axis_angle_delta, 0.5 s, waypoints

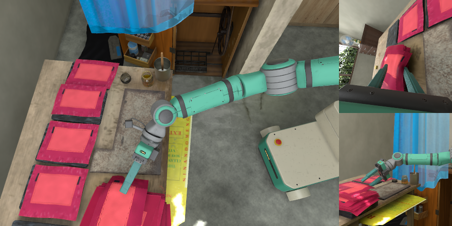R 935 8 106, 62 61 -50, -21 -49 -85, 56. Camera 823 134 931, -10 -38 -92, -97 25 0

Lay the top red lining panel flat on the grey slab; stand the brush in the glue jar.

position: -0.4 -0.9 0.2; rotation: -0.36 0.81 0.46 0.4; gripper: 0.0
